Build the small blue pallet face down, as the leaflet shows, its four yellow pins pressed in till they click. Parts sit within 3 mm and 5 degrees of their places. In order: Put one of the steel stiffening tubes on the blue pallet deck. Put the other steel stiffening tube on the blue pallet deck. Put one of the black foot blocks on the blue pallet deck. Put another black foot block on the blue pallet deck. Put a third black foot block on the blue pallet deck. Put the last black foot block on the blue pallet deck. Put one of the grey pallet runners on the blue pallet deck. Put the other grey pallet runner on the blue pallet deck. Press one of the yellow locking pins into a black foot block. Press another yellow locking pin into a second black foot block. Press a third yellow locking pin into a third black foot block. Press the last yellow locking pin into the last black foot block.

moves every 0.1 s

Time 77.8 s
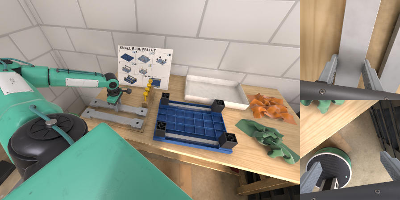C545 R652598271500600500578500438110e653556180 L449648380500600500475500403044e377557336 E539546

L507458500e493499491
L512451501e496499496
L519449502e501499503
L524452501e507501509
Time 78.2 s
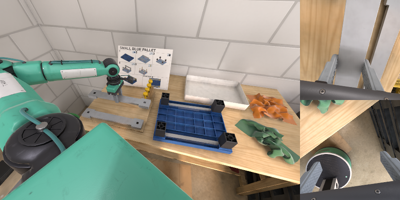C545 R652598271500600500578500438110e653556180 L455627380500600500476500403044e375557334 E539546

L530457501
L536461501
L542468501500499500500
L547475501
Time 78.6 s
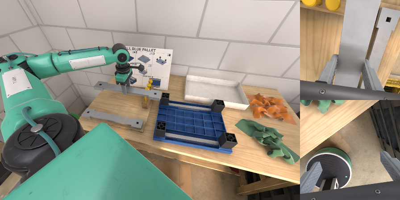C545 R652598271500600500578500438110e653556180 L471611380500600500477500403044e383558344 E539546

L552484502499499500500
L554491502e541499535
L554497502e543498532
L553499501e544499528
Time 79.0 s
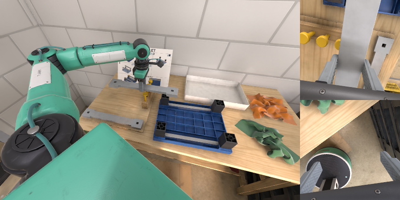C545 R652598271500600500578500438110e652556180 L494608381499600499477499403044e402558359 E539546

L553500501500499500500e547500526
L554500501e548500523
L554501501e549501520
L554501502500499499500e549499517
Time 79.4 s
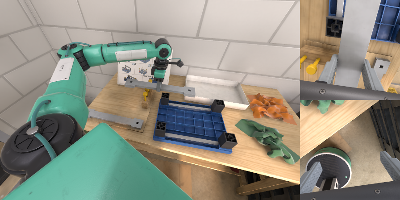C545 R652598271500600500578500438110e652556180 L517608381499600499479499402044e423559369 E539546

L554500502
L554501502
L553503501501499500500
L553506501
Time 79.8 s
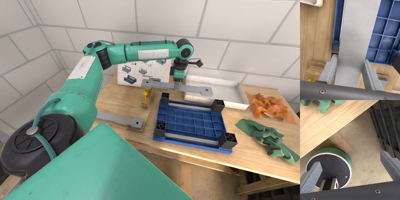C545 R652598271500600500578500438110e652556180 L540608381499600499480499402044e445559374 E539546

L553510502
L550516502500500499500e548505499
L545526502e544508497
Re500500499 L538533502500499499500
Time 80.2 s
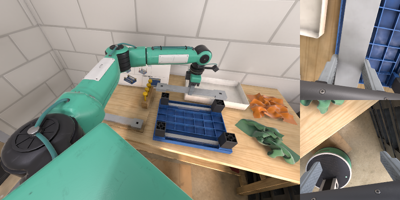C545 R652598271500600500578500438110e652556180 L561616381499600499481499402044e467561374 E539546

L525531502
L513523502
L504514502
hold
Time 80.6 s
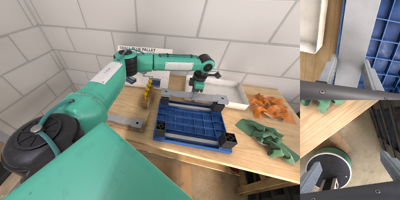C545 R652598271500600500578500438110e652556180 L567625382500600499481499402044e474566373 E539546

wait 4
L499501501
hold
hold
hold
